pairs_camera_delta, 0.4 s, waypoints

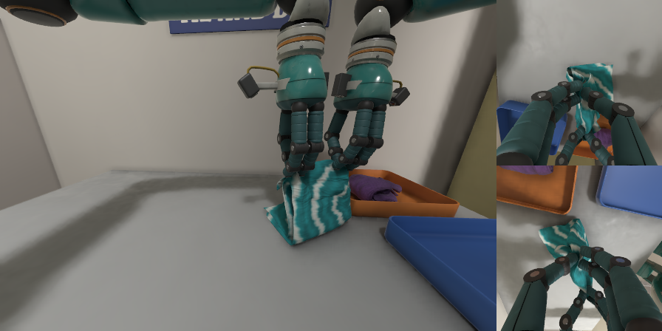R 166 -9 292, -12 96 24, 18 25 -95, 0, tips 0 -11 145, 12 7 146, -12 4 147. L 72 1 263, 4 95 30, -19 -29 94, 0, tips 0 11 146, 12 -3 146, -12 -2 147. Base. Head 6 17. Camera 208, 0 -96 -29

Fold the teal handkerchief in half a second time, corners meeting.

R: position x=+7 y=+33 z=-26 rotation rx=-0.3 ry=-0.1 rz=+0.0 thumb thumb_x=+0 thumb_y=+12 thumb_z=-6 index index_x=+0 index_y=-8 index_z=-4 middle middle_x=+0 middle_y=-12 middle_z=-5 | L: position x=+8 y=+33 z=-26 rotation rx=-0.2 ry=+0.0 rz=+0.1 thumb thumb_x=+0 thumb_y=-14 thumb_z=-6 index index_x=+0 index_y=+9 index_z=-4 middle middle_x=+0 middle_y=+11 middle_z=-5 | base forward=+0 left=+0 turn_left=+0.0
